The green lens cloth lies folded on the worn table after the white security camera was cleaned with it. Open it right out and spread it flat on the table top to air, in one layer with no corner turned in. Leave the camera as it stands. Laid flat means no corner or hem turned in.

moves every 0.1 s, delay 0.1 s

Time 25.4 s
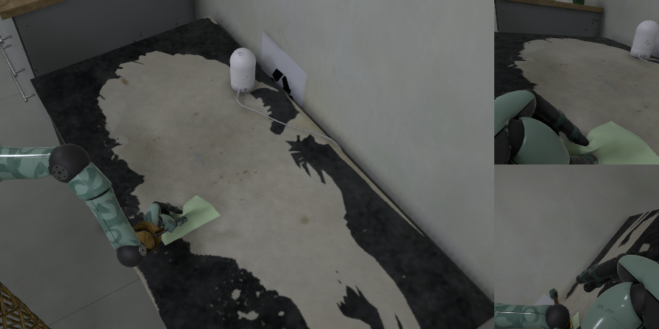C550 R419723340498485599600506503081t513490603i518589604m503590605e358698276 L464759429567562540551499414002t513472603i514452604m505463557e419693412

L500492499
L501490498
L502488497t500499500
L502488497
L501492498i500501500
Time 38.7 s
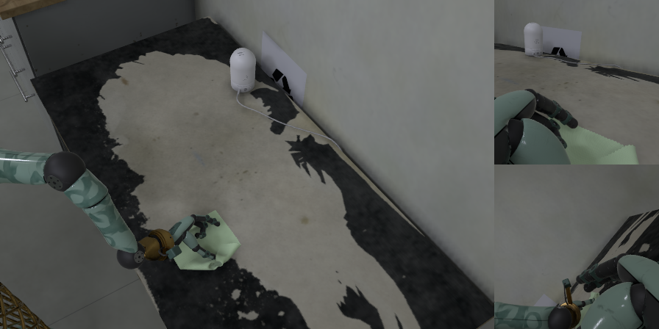C550 R419723340498485599600506503081t513490603i518589604m503590605e358698276 L484759412579562499491510401046t513501605i513421605m505463562e418694407

hold
hold
hold
L501498497502500499500
L503496493504500499500
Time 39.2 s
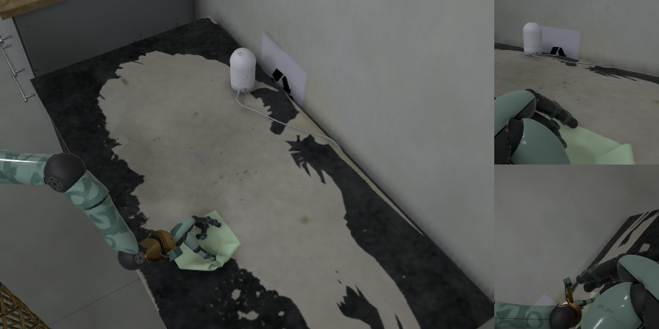C550 R419723340498485599600506503081t513490603i518589604m503590605e358698276 L484758411579561500491511401046t513501605i513421605m505463562e418694407

L504496492504500500500
L504496491504500500500
L505497491
L505498491
L504499492
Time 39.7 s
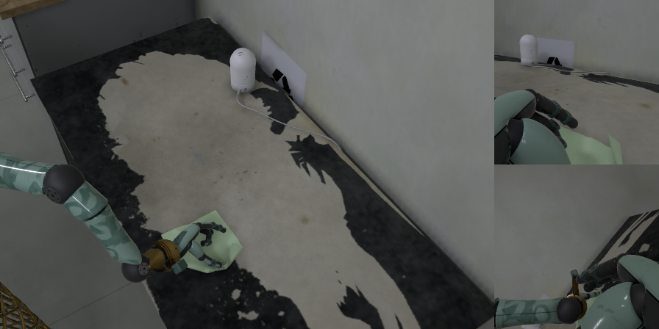C550 R419723340498485599600506503081t513490603i518589604m503590605e358698276 L487757406579561504492517402046t513501605i513421605m505463562e418698403

L503499493
L501499496
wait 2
L499500502
L499499502
L499493500t500495501i500505501
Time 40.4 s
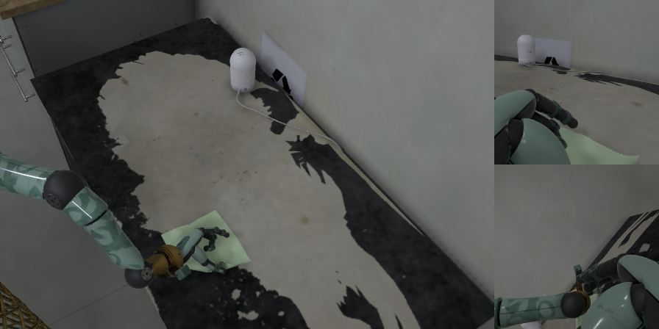C550 R419723340498485599600506503081t513490603i518589604m503590605e358698276 L489756404579561503491517402046t513501605i513421605m505463562e417699402

L497487499498500500500t500497500i500503500
L489485500497500500500t500494500i500506500
L480486502497500500500t501486500i501514500m500500498
L470491505498500500500t500500499i500499500m500500501
L464497508498500500500t500493499i500507499m500500499
